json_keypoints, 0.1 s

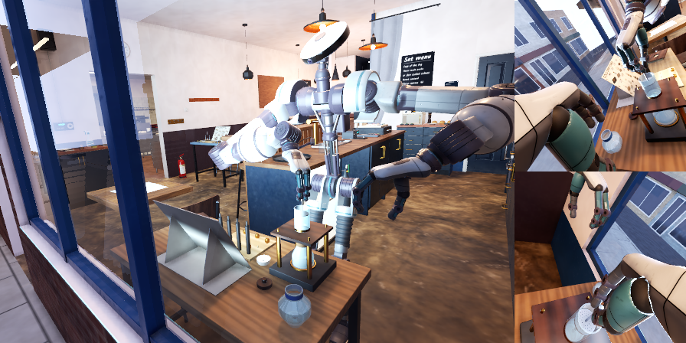R 498 149 1026, 3 3 -100, 71 70 5, 0, tips 22 47 153, 34 69 155, 9 66 154. L 562 431 1051, 13 -23 -96, -47 84 -26, 68, tips 21 -14 153, 34 -102 155, 9 -102 154. Base. Camera 1310 658 1338, -73 -65 -22, -65 76 -6
{"right": {"points": [493.6, 144.8, 1145.5, 490.6, 141.5, 1025.1, 504.8, 155.6, 1026.1], "thumb": [21.7, 47.2, 153.2], "index": [33.6, 69.3, 155.0], "middle": [9.2, 65.9, 154.3]}, "left": {"points": [547.2, 459.0, 1166.5, 541.6, 468.1, 1039.2, 583.0, 394.3, 1062.4], "thumb": [21.3, -14.0, 153.2], "index": [33.6, -102.0, 154.6], "middle": [8.7, -102.2, 154.5]}, "base": [0.0, 0.0, 0.000]}

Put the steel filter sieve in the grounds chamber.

{"right": {"points": [493.4, 144.7, 1129.5, 490.6, 141.5, 1009.1, 504.8, 155.6, 1010.1], "thumb": [22.6, 51.8, 152.0], "index": [32.7, 65.4, 153.3], "middle": [9.5, 65.8, 153.9]}, "left": {"points": [547.1, 459.0, 1166.9, 541.5, 468.1, 1039.5, 583.1, 394.2, 1062.7], "thumb": [21.3, -14.1, 153.3], "index": [33.6, -102.2, 154.6]}, "base": [-0.1, 0.0, 0.000]}
